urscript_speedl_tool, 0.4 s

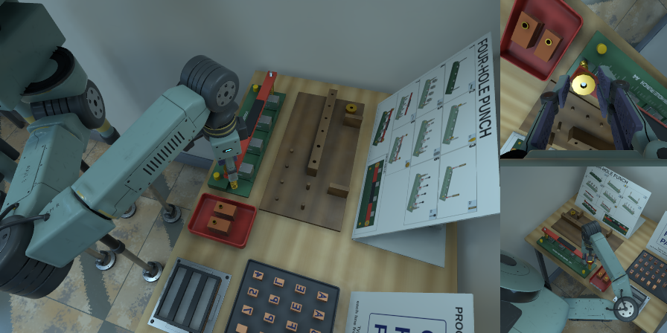R -85 578 358, 0 100 0, -30 0 95, 38. Base. Camera 687, -6 85 52, 100 7 0

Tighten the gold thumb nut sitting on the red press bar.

speedl(in_tool([-0.001, 0.001, 0.000, 0.00, 0.01, -0.05]), a=5)
rq_move(237)
set_base([0.000, 0.000, 0.000])
